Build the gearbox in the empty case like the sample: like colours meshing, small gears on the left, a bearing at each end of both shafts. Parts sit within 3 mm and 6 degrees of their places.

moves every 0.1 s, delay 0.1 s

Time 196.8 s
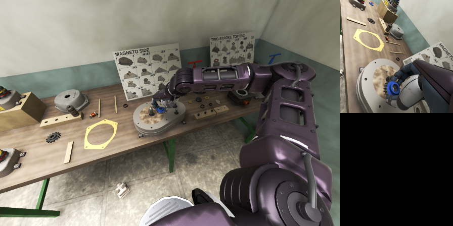C547 R491597343500600500416500554028t512519604i520559605m505559605r492535547l482535543e575545319 E471549

B507516505
B510523507
B513530509
B516536511
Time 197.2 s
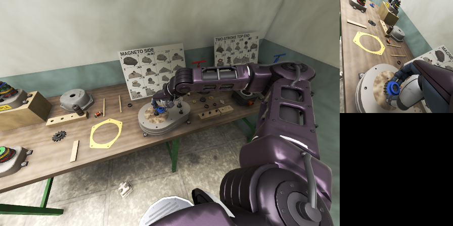C547 R490597343500600500416500554028t512519604i520559605m505559605r492535547l482535543e572545319 E471549

B518541513
B520546514
B522551516
B523555517
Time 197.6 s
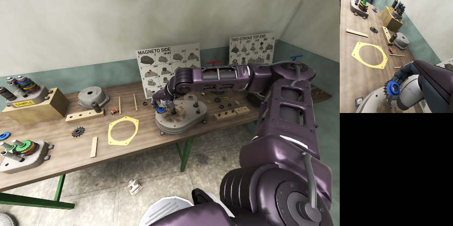C547 R490597343500600500416500554028t512519604i520559605m505559605r492535547l482535543e572545319 E471549

B525559518
B526562519
R499500499 B527564520
B528566520
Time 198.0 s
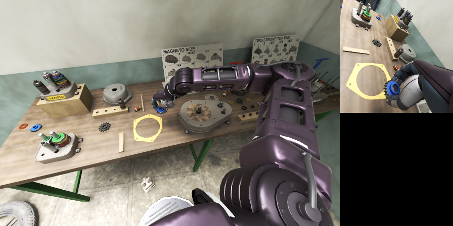C547 R490597343500600500416500554028t512519604i520559605m505559605r492535547l482535543e571545319 E471549

B528565520
B527565520
B527565520
B527563520
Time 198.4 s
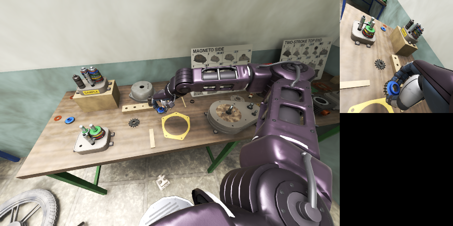C547 R490598343500600500416500554028t512519604i520559605m505559605r492535547l482535543e571545319 E471549

B526561519
B525558518
B523554517
B522551516
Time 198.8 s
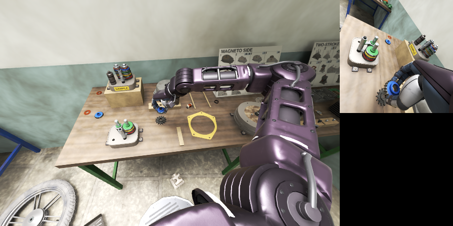C547 R491598343500600500416500554028t512519604i520559605m505559605r492535547l482535543e573545319 E472549

B520546514
B518542512
B515535511
B513530509
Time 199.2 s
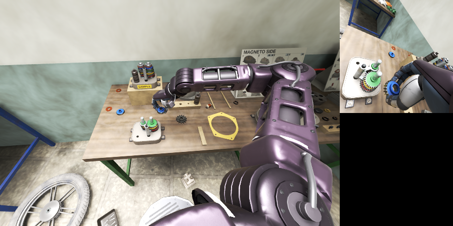C547 R491598343500600500416500554028t512519604i520559605m505559605r492535547l482535543e575545319 E472549

B510522507
B507516505
B504509503
hold
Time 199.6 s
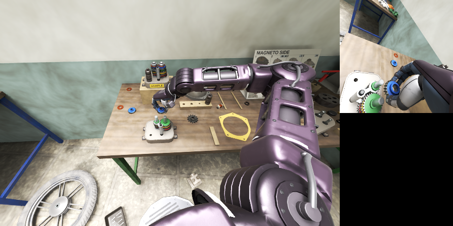C547 R491598344500600500416500554028t512519604i520559605m505559605r492535547l482535543e577545319 E472549

hold
hold
hold
hold
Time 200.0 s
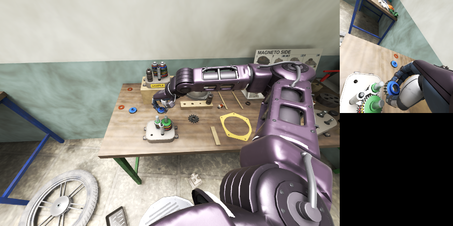C547 R491598343500600500416500554028t512519604i520559605m505559605r492535547l482535543e576545319 E471549

R490506496499498501500
R484513494498497502500
R485515495498497501500
R490513496499498501500
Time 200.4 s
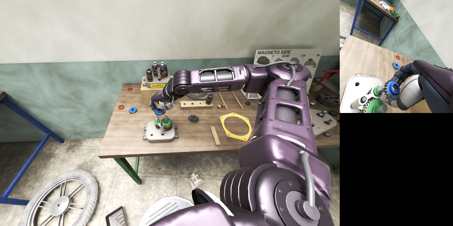C547 R487601342498600498414500552028t512519604i520559605m505559605r492535547l482535543e572547322 E471549

R495510498
R498509498
R500507499
R500507499
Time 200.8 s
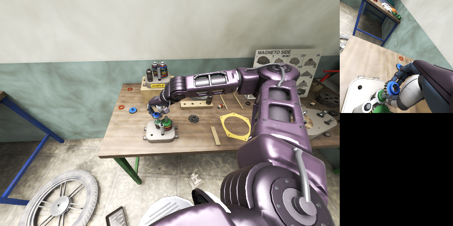C547 R485605342498600497414499551028t512519604i520559605m505559605r492535547l482535543e571548322 E471549

hold
hold
hold
R499509498
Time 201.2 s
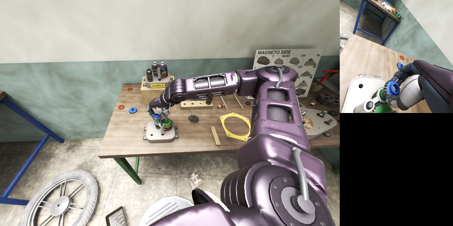C547 R485607342498600497414499551028t512519604i520559605m505559605r492535547l482535543e571549322 E471549

R499518498
R500519498
R500514498
hold
